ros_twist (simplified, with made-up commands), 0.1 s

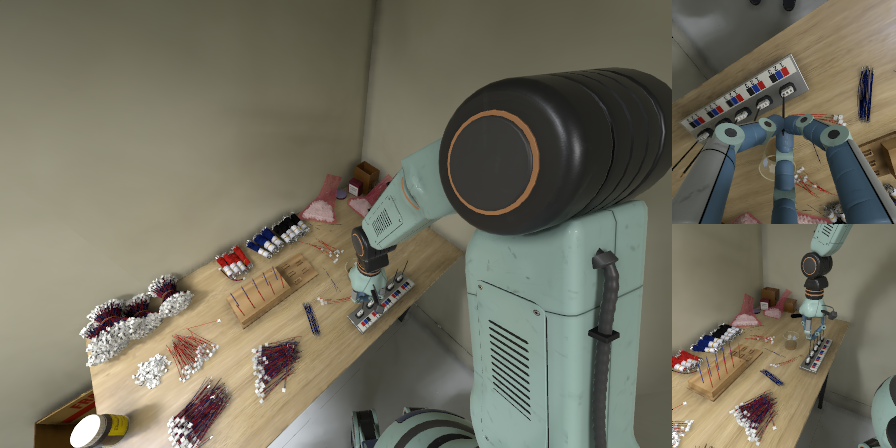R 341 112 142, -5 -1 -100, 37 93 -3, 0, tips 0 -8 146, 5 4 146, -6 4 145. Base. Camera 50 206 796, 65 -3 -76, -5 -100 0

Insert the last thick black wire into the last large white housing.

twist: {linear: {x: 0.000, y: 0.000, z: 0.000}, angular: {x: 0.00, y: 0.00, z: 0.00}}
gripper: {position: 0.000}
thumb: {thumb_x: 0.000, thumb_y: 0.000, thumb_z: 0.000}
index: {index_x: 0.000, index_y: 0.000, index_z: 0.000}
middle: {middle_x: 0.000, middle_y: 0.000, middle_z: 0.000}
cmd_vel: {linear: {x: 0.000, y: 0.000}, angular: {z: 0.00}}
